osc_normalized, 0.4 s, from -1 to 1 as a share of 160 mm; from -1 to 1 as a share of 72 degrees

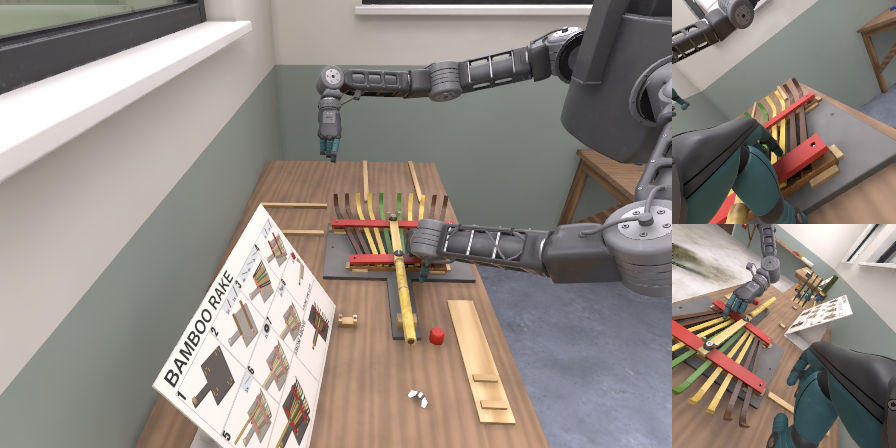R 666 -152 180, 0 0 -100, 0 100 0, 25, tips 16 19 106, 16 75 108, 6 43 74, -10 40 66. L 439 128 26, 0 -22 -98, -1 98 -22, 54, tips 15 0 124, 15 -94 125, 7 -44 74, -10 -40 66. Base. Camera 621 937 650, 3 -84 -54, -100 -4 0

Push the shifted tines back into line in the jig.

[0.000, 0.000, 0.000, 0.000, 0.000, 0.000, 0.48, 0.000, 0.000, 0.000, 0.000, 0.000, 0.000, 0.000, 0.000, 0.000, 0.000, 0.000, 0.000, -0.009, -0.012, -0.004, 0.000, 0.000, 0.000, -0.10, 0.000, 0.000, 0.000, 0.001, 0.002, 0.007, 0.000, 0.000, 0.000, 0.000, 0.000, 0.000, 0.000, 0.000, 0.000]
